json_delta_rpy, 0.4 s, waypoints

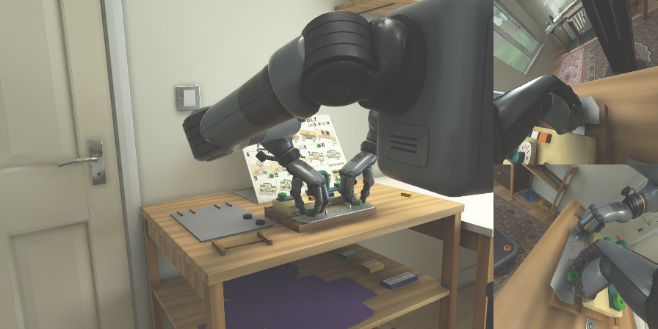R 555 -83 49, 0 -1 -100, -10 100 -1, 16, tips 16 29 123, 25 63 124, 6 62 123, -13 42 57. L 514 84 47, 1 0 -100, 69 72 1, 16, tips 17 -31 123, 25 -63 124, 6 -63 124, -13 -40 60. Base. Camera -394 467 356, 96 -23 -18, -24 -97 -4

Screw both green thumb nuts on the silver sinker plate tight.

{"right": {"position": {"x": -1.0, "y": -0.2, "z": -0.1}, "rotation": {"roll": 0.3, "pitch": -0.4, "yaw": -24.9}, "grip": 0.01, "thumb": {"thumb_x": 5.0, "thumb_y": 22.0, "thumb_z": -6.9}, "index": {"index_x": -1.0, "index_y": -10.9, "index_z": -4.0}, "middle": {"middle_x": 0.0, "middle_y": -8.0, "middle_z": -3.0}, "ring": {"ring_x": 0.0, "ring_y": 1.0, "ring_z": -1.0}}, "left": {"position": {"x": -1.1, "y": -0.2, "z": 2.0}, "rotation": {"roll": 0.7, "pitch": 0.5, "yaw": -24.7}, "grip": 0.02, "thumb": {"thumb_x": 2.1, "thumb_y": -22.9, "thumb_z": -8.0}, "index": {"index_x": -1.0, "index_y": 10.0, "index_z": -3.0}, "middle": {"middle_x": 0.0, "middle_y": 10.1, "middle_z": -4.0}, "ring": {"ring_x": 0.0, "ring_y": -1.0, "ring_z": -2.3}}}
